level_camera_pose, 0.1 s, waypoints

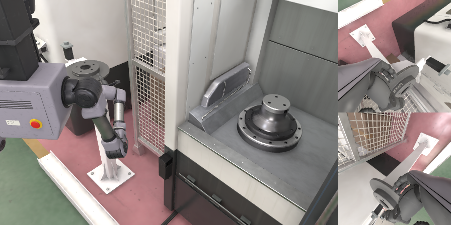R -391 883 1412, -50 -28 82, 1 95 33, 52, tips 15 14 124, 23 80 125, 5 81 125, -14 81 122, -35 81 110. L -643 881 1422, 56 -28 78, -2 -94 -33, 52, tips 15 -14 125, 24 -81 126, 5 -80 126, -14 -81 122, -35 -81 110. Base. Camera 1977, 1 62 78, 100 -2 0
R402721603450472582501595533052t500500500i500500500m500500500r500500500l500500500 L339720606556472578498406467052t500500500i500500500m500500500r500500500l500500500 B500500500

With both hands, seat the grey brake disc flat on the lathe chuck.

R402730603451472582501595533051m500499501 L339729606556472578498406467052i500501501
